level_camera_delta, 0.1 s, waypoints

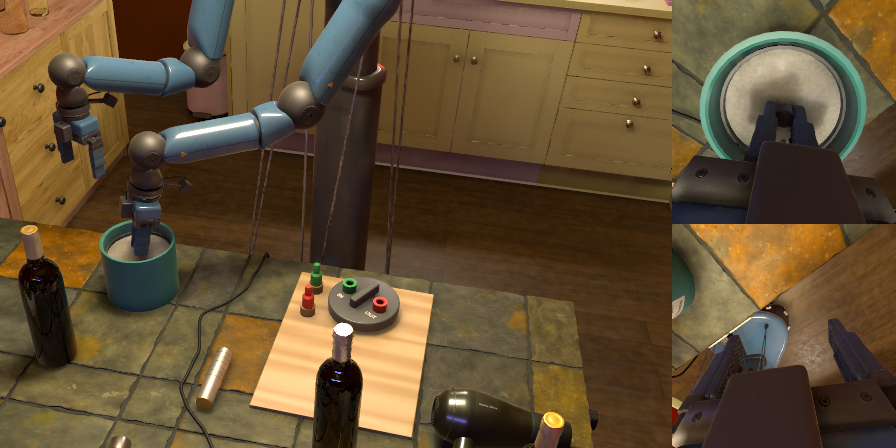R -522 887 1442, 0 100 0, -82 0 57, 94. L -359 956 1241, -16 99 -7, -39 0 92, 19. Base. Camera 1072, 3 58 82, 100 -5 0

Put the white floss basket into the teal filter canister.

R500500500 L500500500500500499523 B500500500
